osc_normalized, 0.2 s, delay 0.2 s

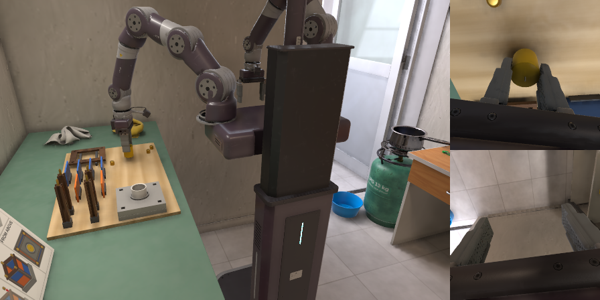R 345 -62 213, 0 0 -100, 0 100 0, 94. L 339 469 65, 0 0 -100, -97 26 0, 35. Base. Camera -858 496 563, 86 -31 -41, -34 -94 1

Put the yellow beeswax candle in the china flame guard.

[-0.003, -0.001, 0.001, 0.000, 0.000, 0.000, -1.00, -0.271, -0.004, 0.081, 0.000, 0.000, 0.000, 0.37, 0.000, 0.000, 0.000]
